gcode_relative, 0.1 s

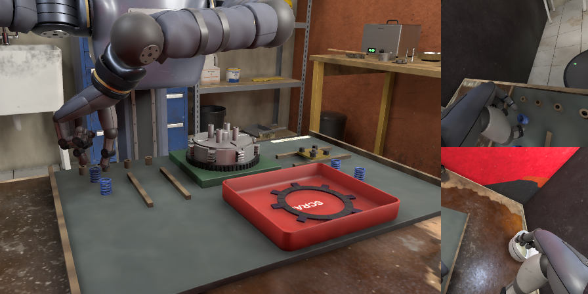R 461 -346 297, 0 0 -100, 92 -39 0, 96, tips 15 -12 123, 21 106 124, 4 106 125, -13 107 122, -28 104 102. L 438 -191 50, 0 1 -100, 66 75 1, 15, tips 15 -26 124, 15 -68 126, 7 -43 74, -10 -40 66, -21 -39 59. Camera 1061 -232 268, -87 38 -31, 40 92 2

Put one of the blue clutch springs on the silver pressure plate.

T2 G91 G1 X-0.2 Y0.2 Z-4.3 A0.0 B0.0 C0.0 S14.7
